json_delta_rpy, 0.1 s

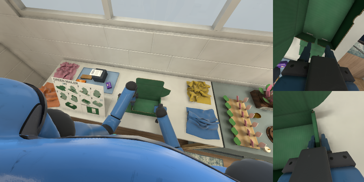R 476 -101 28, 57 -2 -82, 7 -100 7, 21. L 444 133 101, 1 0 -100, -97 -25 0, 49. Base. Head 13 60. Camera 89 15 905, 49 12 -86, 23 -97 0

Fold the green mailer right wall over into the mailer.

{"right": {"grip": 0.32}, "left": {"position": {"x": 0.5, "y": -0.2, "z": 1.6}, "rotation": {"roll": -0.2, "pitch": 0.2, "yaw": 4.4}, "grip": 0.58}}
